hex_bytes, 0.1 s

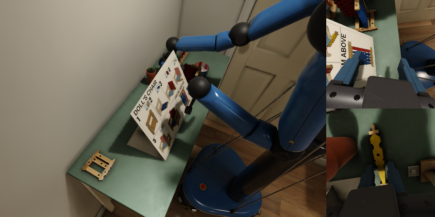R 48 758 832, -16 99 -2, 42 9 90, 28. L 203 613 573, 25 76 59, 78 21 -60, 74. Base. Camera 784, 5 79 62, 100 -6 0

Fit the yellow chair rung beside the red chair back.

7FB803824800800800B4C800800800800800800368800800800
